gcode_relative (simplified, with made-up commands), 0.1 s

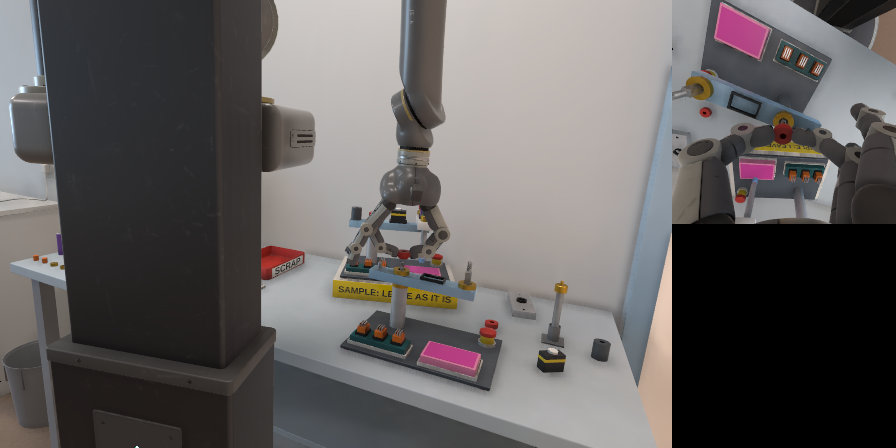R 294 -243 156, 0 3 -100, -13 99 3, 19, tips 0 -23 157, 30 95 175, 0 19 159, -30 103 174. Base. Camera -499 -290 385, 95 22 -21, 23 -97 4

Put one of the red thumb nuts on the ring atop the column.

G91 G1 X0.0 Y0.9 Z-1.3 A0.0 B0.0 C0.0 S4.5
